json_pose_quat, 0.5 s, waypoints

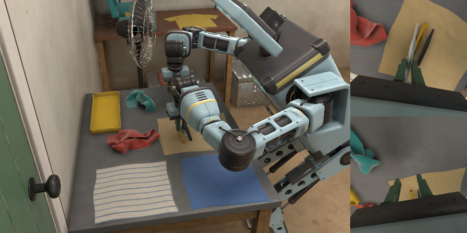R 482 -173 858, -1 0 -100, -100 0 1, 40. L 502 46 829, 3 -24 -97, -99 -17 1, 14. Base. Camera 692 1115 1554, -13 -84 -53, -99 17 -2
{"right": {"position": [0.482, -0.173, 0.858], "rotation": [0.005, 0.708, -0.707, -0.003], "gripper": 0.040}, "left": {"position": [0.502, 0.046, 0.829], "rotation": [0.080, 0.759, -0.640, 0.090], "gripper": 0.014}, "base": [0.000, 0.000, 0.000]}

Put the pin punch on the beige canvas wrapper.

{"left": {"position": [0.483, 0.013, 0.812], "rotation": [0.090, 0.703, -0.699, 0.091], "gripper": 0.010}}
